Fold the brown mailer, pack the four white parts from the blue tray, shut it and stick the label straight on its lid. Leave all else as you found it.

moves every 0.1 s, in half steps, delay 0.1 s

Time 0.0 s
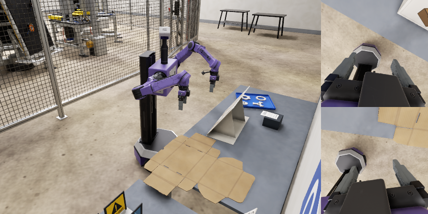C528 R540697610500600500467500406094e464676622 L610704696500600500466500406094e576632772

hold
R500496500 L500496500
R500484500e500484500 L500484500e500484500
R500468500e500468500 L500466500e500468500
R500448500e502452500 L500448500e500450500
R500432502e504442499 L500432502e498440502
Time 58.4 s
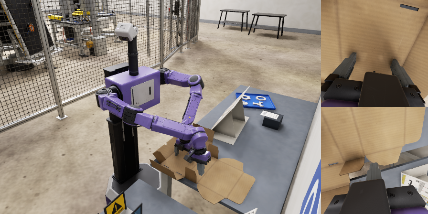C528 R553721468513599489577483439000e467649497 L536740522500600500422500562093e558647593

R484562514503500504500
R482538514
R485518510
R489504507
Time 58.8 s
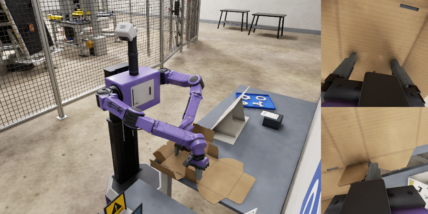C528 R551729470511599491577486438000e468654498 L536740522500600500422500562093e558647593

R491494505
R493488505
R491486507e484492486
R489484509e482488486
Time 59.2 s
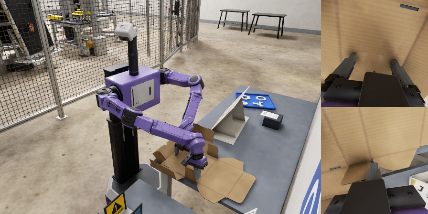C528 R550728471511599491577486438000e466652496 L536740522500600500422500562093e558647593

R487482510
R484480512
R482480514
R480480516
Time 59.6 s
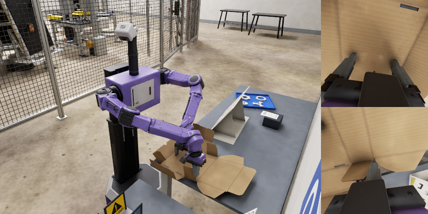C528 R548726473511599491577485438000e463650494 L536740522500600500422500562093e558647593

R478480515
R478482517
R476484517
R475488519
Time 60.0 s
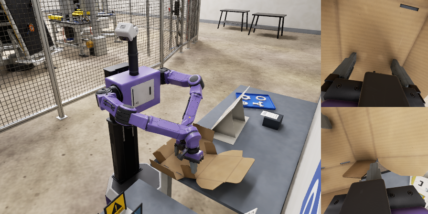C528 R545722475512599491577485438000e459646491 L536740522500600500422500562093e558647593

R475490521
R473494521
R471496523500500500500
R469500524498500498500e464488483
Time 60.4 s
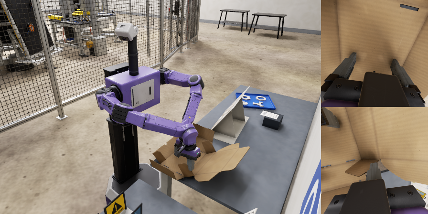C528 R541720478512599490577485438000e455643490 L536740522500600500422500562093e558647593

R464502526497500496500e460486483
R462506527497500494500
R462512529495500493500
R460516531495500491500
